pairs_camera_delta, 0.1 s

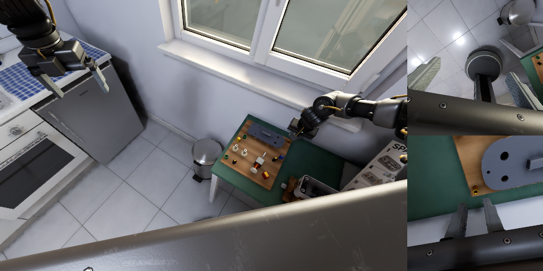R 462 3 852, 13 37 92, -83 -46 30, 28. L -334 -125 462, 0 55 84, 98 -15 10, 110. Base. Camera 799, 0 -55 -84

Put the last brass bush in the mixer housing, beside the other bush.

R: position x=+0 y=+1 z=+3 | base forward=+0 left=+0 turn_left=+0.0
